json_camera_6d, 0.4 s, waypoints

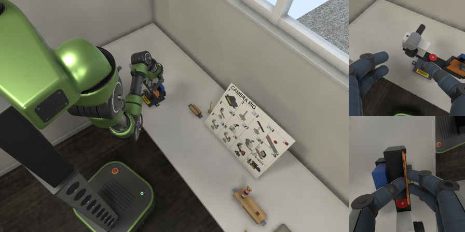R -105 -154 1399, -6 59 80, -83 42 -37, 0, tips 0 -8 144, 12 7 146, -12 6 146. L -307 -255 1315, 39 -22 90, 86 43 -26, 53, tips 0 36 146, 12 -35 146, -12 -35 147. Base. Camera 2124, 0 -53 -85
{"right": {"position": [-0.105, -0.154, 1.399], "rotation": [0.557, 0.688, -0.466, -0.829, 0.420, -0.369], "gripper": 0.000, "thumb": [0.000, -0.008, 0.144], "index": [0.012, 0.007, 0.146], "middle": [-0.012, 0.006, 0.146]}, "left": {"position": [-0.307, -0.255, 1.315], "rotation": [0.326, -0.875, -0.357, 0.863, 0.430, -0.265], "gripper": 0.053, "thumb": [0.000, 0.036, 0.146], "index": [0.012, -0.035, 0.146], "middle": [-0.012, -0.035, 0.147]}, "base": [0.000, 0.000, 0.000]}

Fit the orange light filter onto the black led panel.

{"right": {"position": [-0.105, -0.153, 1.400], "rotation": [0.557, 0.688, -0.466, -0.829, 0.420, -0.369], "gripper": 0.008, "thumb": [0.000, -0.013, 0.144], "index": [0.012, 0.011, 0.146], "middle": [-0.012, 0.011, 0.146]}, "left": {"position": [-0.307, -0.256, 1.315], "rotation": [0.327, -0.875, -0.357, 0.863, 0.430, -0.264], "gripper": 0.054, "thumb": [0.000, 0.036, 0.146], "index": [0.012, -0.035, 0.146], "middle": [-0.012, -0.035, 0.147]}, "base": [0.000, 0.000, 0.000]}
